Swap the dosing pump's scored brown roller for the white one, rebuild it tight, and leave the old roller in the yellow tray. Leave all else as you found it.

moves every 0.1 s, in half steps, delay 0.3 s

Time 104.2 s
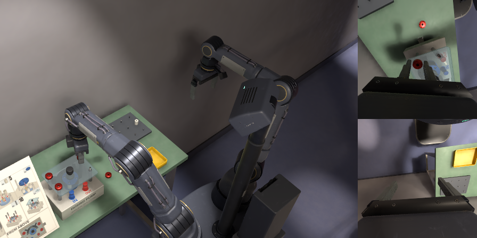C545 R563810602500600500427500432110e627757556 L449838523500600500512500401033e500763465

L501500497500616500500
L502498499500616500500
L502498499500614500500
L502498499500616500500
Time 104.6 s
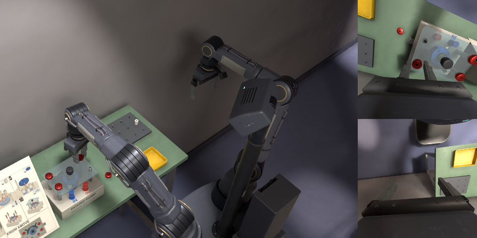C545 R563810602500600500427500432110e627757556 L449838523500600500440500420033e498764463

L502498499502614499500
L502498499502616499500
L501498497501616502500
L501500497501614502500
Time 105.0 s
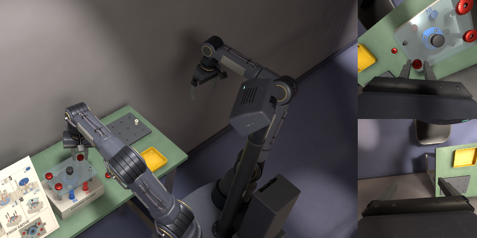C545 R563810602500600500427500432110e627757556 L449838523501600500400501505033e496765462

L502498499500618500500
L502498499500616500500
L502498499500618500500
L502500499500616500500e485510488
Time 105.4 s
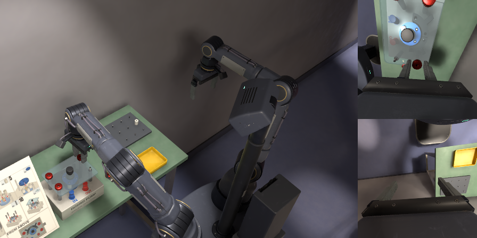C545 R563810602500600500427500432110e627757556 L449838523500600500440500580033e494767460

L501500497502608499468
L501500497502568499500
L502498499501522502500
hold
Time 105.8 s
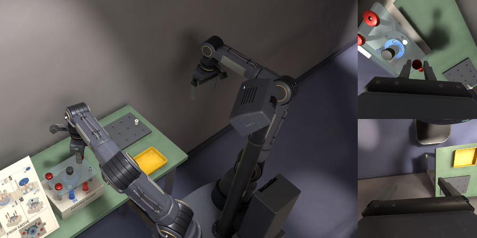C545 R563810602500600500427500432110e627757556 L449838523500600500513500599033e492768459

L502498499500500500500
hold
hold
hold
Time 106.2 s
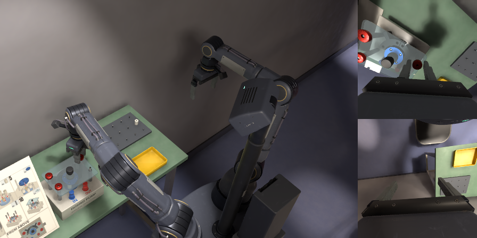C545 R563810602500600500427500432110e627757556 L449838523500600500532500595026e491768458

L502498499500492500500
L502498499500452500500
L502498499500408500500
L502498499500388500500
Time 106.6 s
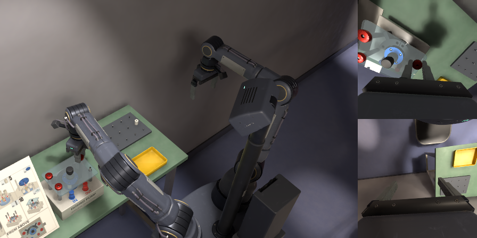C545 R563810602500600500427500432110e627757556 L449838523500600500530500595025e491768458

L502498499500384500500
L502498499500384500500
L500498500500386500500
L500498500500384500500
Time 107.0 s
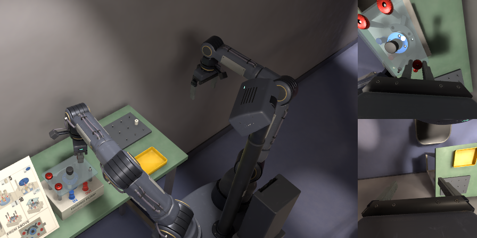C545 R563810602500600500427500432110e627757556 L449838523500600500454500589025e494767459

L500498500500382500500
L500498500500384500500
L500498500500382500500
L500498500500382500500
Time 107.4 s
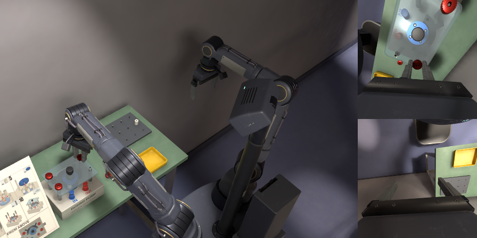C545 R563810602500600500427500432110e626757556 L449838523500600500403500523025e496765461

L500498500500384500500
L498498501500384500500
L498498501500386500500
L498498501500384500500
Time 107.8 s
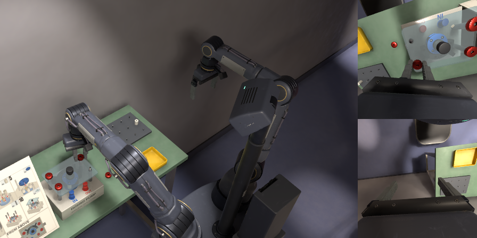C545 R563810602500600500427500432110e626757556 L450838523500600500421500438025e498764463

L498498501500382500500e503498503
L498498501501386502500
L497498499501386502500
L497498499500386500500
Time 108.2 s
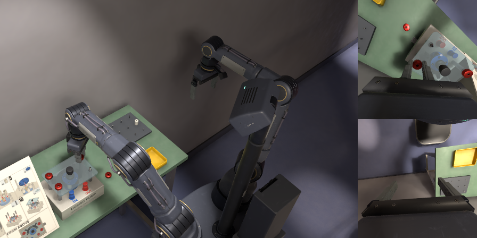C545 R563810602500600500427500432110e626757556 L450838523501600499497499400025e499763465

L497498499500382500500
L497498499500384500500
L497498499498386501500
L499498498498384501500
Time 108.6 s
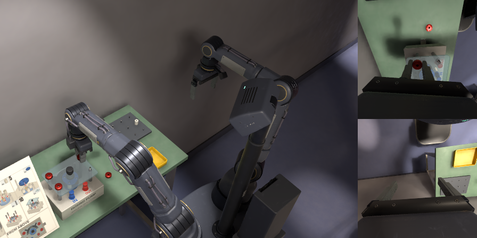C545 R563810602500600500427500432110e626757556 L450838523501600500575500434025e501762466

L499498498500392500500
L499498498500432500500
L499498498500476500500
hold
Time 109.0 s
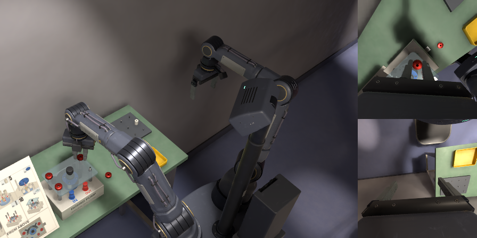C545 R563810602500600500427500432110e626757556 L450838523500600500599500512025e503761468

hold
L499498498500500500510
L499498498500500500507
hold
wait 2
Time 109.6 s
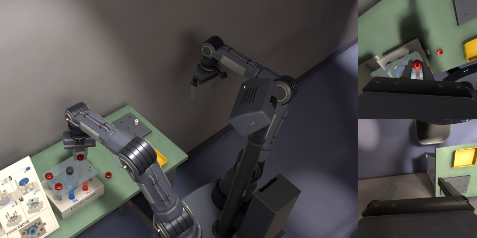C545 R563810602500600500427500432110e627757556 L450838523500600500597500523025e503761469

hold
L502498499500528500500
L501500497500574500500
L501500497500604500500
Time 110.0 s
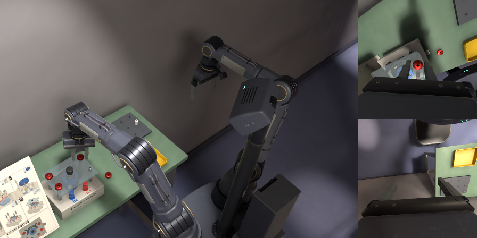C545 R563810602500600500427500432110e627757556 L449837523500600500597500523035e503761469

L502498499500614500500
L502498499501614502500
L502498499501616502500
L501498497500618500500
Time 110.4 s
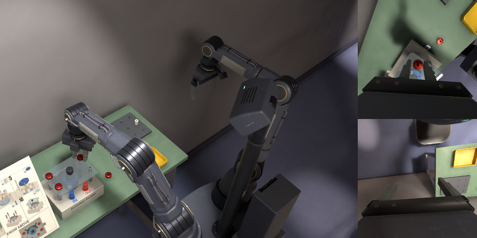C545 R563810602500600500427500432110e627757556 L449838523500600500590499456032e502762467

L502498499500616500500
L502500499500614500500e486508490
L501500497500616500500
L501498497500616500500
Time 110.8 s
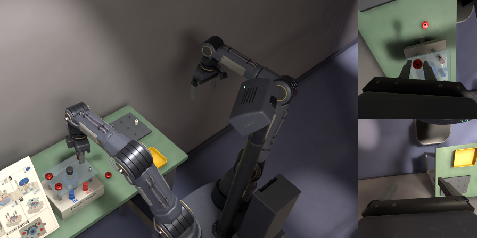C545 R563810602500600500427500432110e627757556 L449837523500600500523500403032e500763465

L502498499500616500500
L502498499500616500500
L502500499500618500500
L502498499500614500500
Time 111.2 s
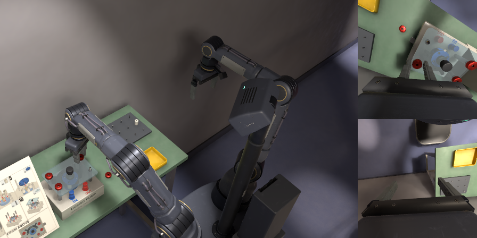C545 R563810602500600500427500432110e627757556 L449837523500600500441500420032e498764463

L502498499500616500500
L502498499500618500500
L501500497500616500500
L501498497500616500500
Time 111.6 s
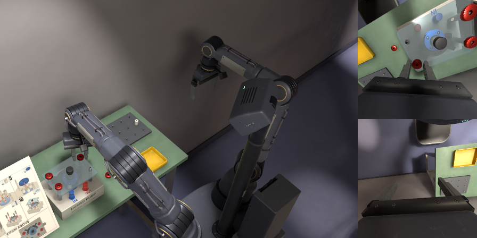C545 R563810602500600500427500432110e627757556 L449837523500600500400500495032e496765462

L502498499500616500500
L502498499502614499500
L501500497502616499500e487510487
L501500497501616502500
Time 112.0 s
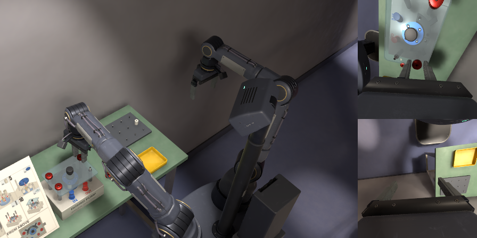C545 R563810602500600500427500432110e627757556 L449837523500600499432501574032e494766460

L502500499501616502500
L502498499500588500468
L502498499500542500500
L502498499500512500500
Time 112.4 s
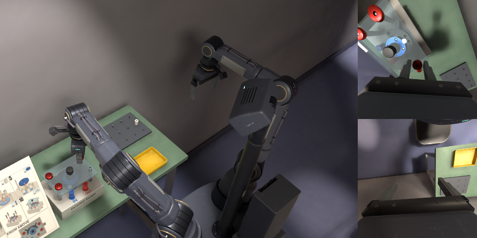C545 R563810602500600500427500432110e627757556 L449838523500600500514500599032e492768458

hold
hold
hold
L502498499500474500500
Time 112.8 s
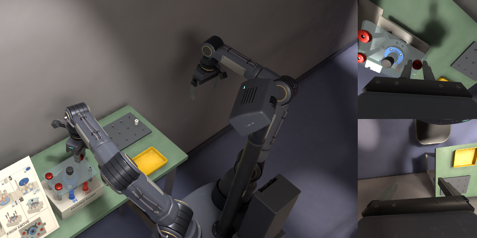C545 R563810602500600500427500432110e627757556 L449838523500600500533500595025e492768458

L502498499500426500500
L502498499500394500500
L502496499500384500500
L502496499500384500500
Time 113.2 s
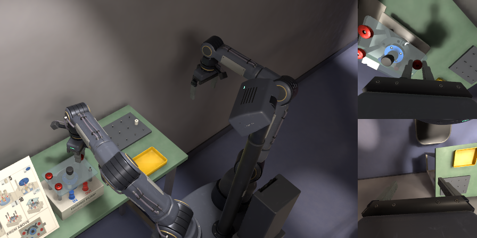C545 R563810602500600500427500432110e627757556 L449838523500600499508501600025e492768459

L502496499501384502500
L500496500501384502500
L500496500500386500500
L500496500500384500500
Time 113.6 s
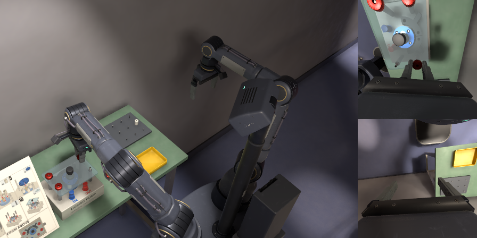C545 R563810602500600500427500432110e627757556 L449838523500600500428500569025e495766460

L500496500500384500500
L500494500500382500500
L500494500500386500500
L498494501500384500500e502498506
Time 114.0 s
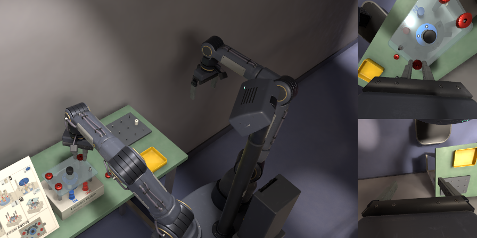C545 R563810602500600500427500432110e626757556 L450838523500600500401500489025e497765462

L498494501500384500500
L498494501500386500500
L498494501501384502500
L498494501501382502500
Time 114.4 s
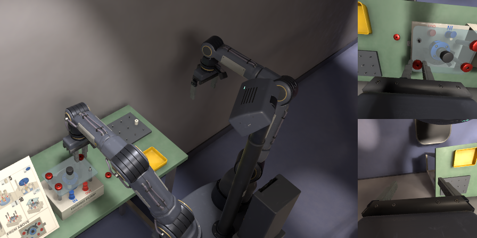C545 R563810602500600500427500432110e626757556 L450837523501600500445500417025e498764463

L497494499500382500500
L497492499498384501500
L497492499498382501500
L497492499499384503500
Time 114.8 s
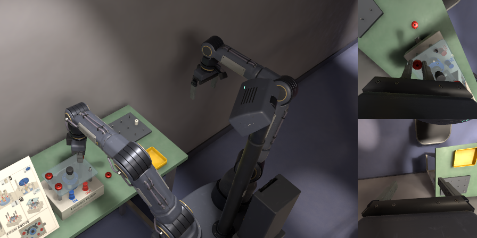C545 R563810602500600500427500432110e627757556 L450837523501600500528500404025e500763465

L499494498498386501500
L499498498500386500500
L499498498500384500500
L499498498499410503500
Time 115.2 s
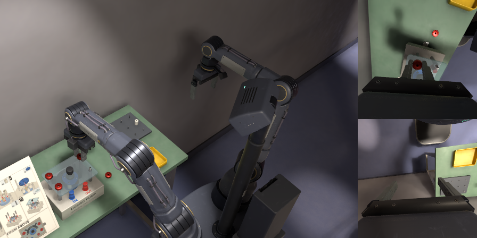C545 R563810602500600500427500432110e627757556 L449837523501600500592499461025e502762467

L499498498499458503500
L501500497500490500500
hold
hold
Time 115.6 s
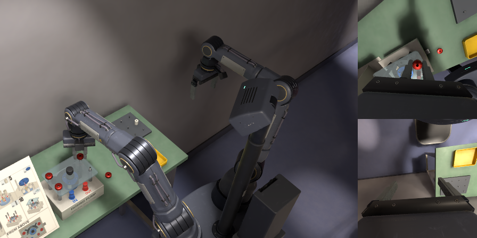C545 R563810602500600500427500432110e627757556 L449836523500600499597500523025e503761469

L501486497
L503474501500506500500
L506464519500536500500
L510462543500568500500
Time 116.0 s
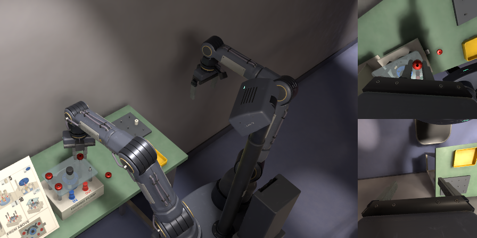C545 R563810602500600500427500432110e627757556 L449836523500600500597500523025e503761469

L516472564500590500500e478514529
L518488578500602500500
L519510580500604500500
L519528574502602499500
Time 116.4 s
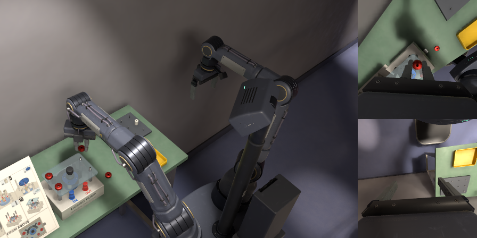C545 R563810602500600500427500432110e627757556 L451829532500600500598500479025e501763472

L514552554503604501500
L510574535503604501500
L505584515502604499500
L501586504500604500500
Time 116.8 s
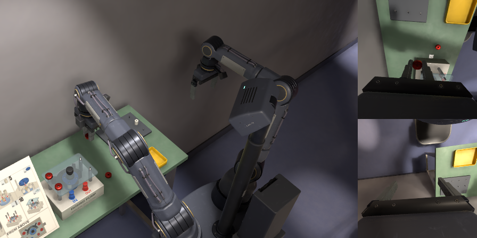C545 R563810602500600500427500432110e627757556 L455835548500600499553499416025e496767481

L499586498500604500500
L501584497500600500500e462530500
L501576497502592499500
L501564497502578499500
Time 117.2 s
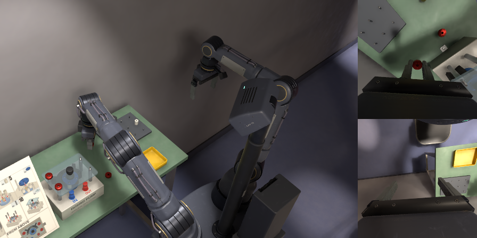C545 R563810602500600500427500432110e627757556 L455854550500600499477499403025e489772483

L502544499501544502500
L502530499501514502500
L501514497
L501502497
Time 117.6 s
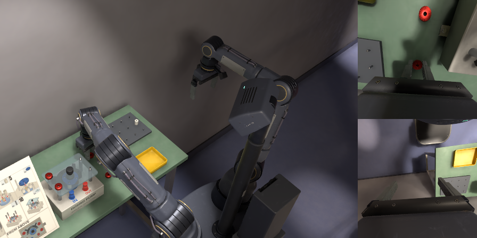C545 R563810602500600500427500432110e627757556 L455868550501600500431500428025e484777483

hold
hold
L501500497500500500514
hold
hold
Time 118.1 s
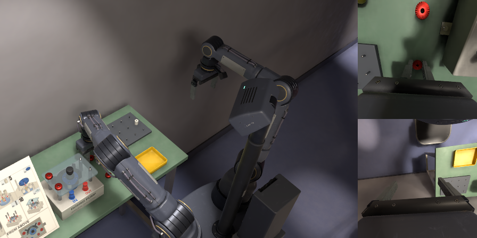C545 R563810602500600500427500432110e627757556 L455870550500600500429500429025e483778484

hold
L500498500
hold
L502490499
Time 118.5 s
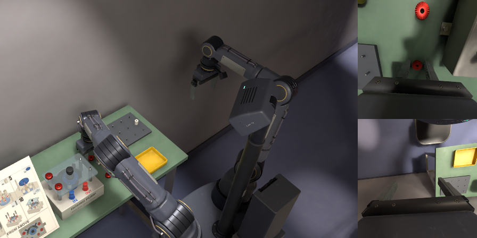C545 R563810602500600500427500432110e627757556 L455871550500600500429500429039e483778484

L502474499
L502454499
L502436499503498503500
L502416499506498506500
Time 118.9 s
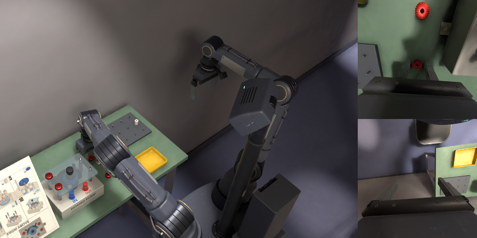C545 R563810602500600500427500432110e627757556 L455868550500600500429500429039e483777483

L502396499507496508500
L498384494507496508500
L492386484507496508500
L478402461507496508500
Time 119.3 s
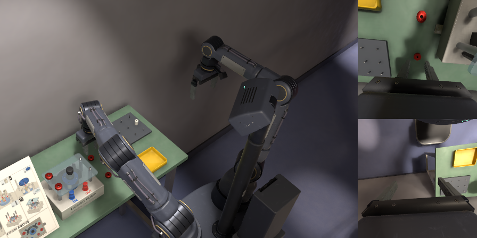C545 R563810602500600500427500432110e627757556 L455850550496600504431500428039e489771478

L462434431507496508500
L447462406507496508500
L445486401509496508500
L441496395507496508500
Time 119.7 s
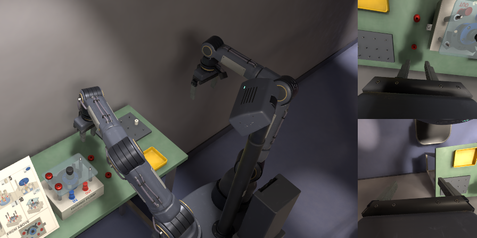C545 R563810602500600500427500432110e627757556 L450830541489599509433500426039e496765468

L442498397507496508500
L439500396508496510500
L442504399508496510500
L451514411505498509500
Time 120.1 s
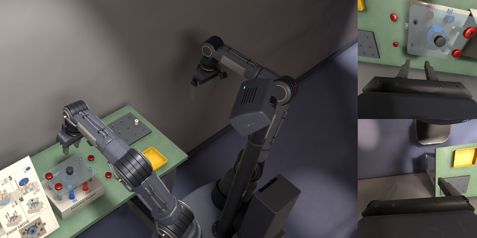C545 R563810602500600500427500432110e627757556 L437828519483597515435500424039e502762455

L466530438504498507500
L481538464
L495536485
L501526497501500502462
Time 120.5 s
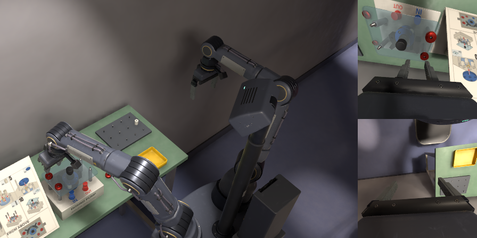C545 R563810602500600500427500432110e626757556 L426832501477595519436500423039e506761450

L502512499
hold
hold
hold
